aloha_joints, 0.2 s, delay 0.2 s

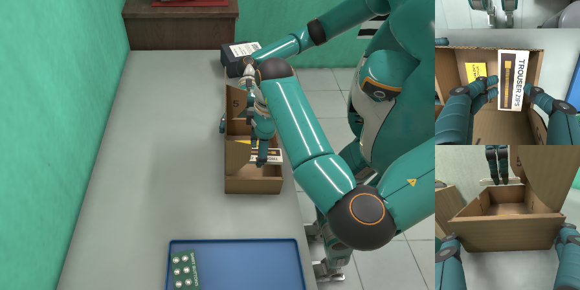R joints 26 39 -33 89 118 -56 4, 408 -55 835, 3 96 -26, 100 -3 1, 126, tips 0 -81 142, 12 81 142, -12 80 142. L joints 68 42 -57 111 74 -99 -16, 400 92 904, 2 -2 -100, 5 100 -1, 40, tips 0 35 145, 12 -22 146, -12 -22 147. Torso joints 486. Base. Camera 514 585 1500, -1 -65 -76, -100 2 0
[1.192, 0.735, -0.994, 1.930, 1.290, -1.720, -0.282, 0.31, 0.000, 0.035, 0.145, 0.012, -0.022, 0.146, -0.012, -0.022, 0.147, 0.461, 0.685, -0.583, 1.557, 2.061, -0.973, 0.068, 1.00, 0.000, -0.081, 0.142, 0.012, 0.081, 0.142, -0.012, 0.080, 0.142, 0.486, 0.000, 0.000, 0.000]

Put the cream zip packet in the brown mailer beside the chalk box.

[1.214, 0.689, -1.004, 1.874, 1.279, -1.716, -0.286, 0.20, 0.000, 0.023, 0.143, 0.012, -0.014, 0.144, -0.012, -0.013, 0.145, 0.461, 0.685, -0.583, 1.557, 2.060, -0.972, 0.067, 1.00, 0.000, -0.067, 0.147, 0.012, 0.070, 0.147, -0.012, 0.071, 0.146, 0.486, 0.000, 0.000, 0.000]
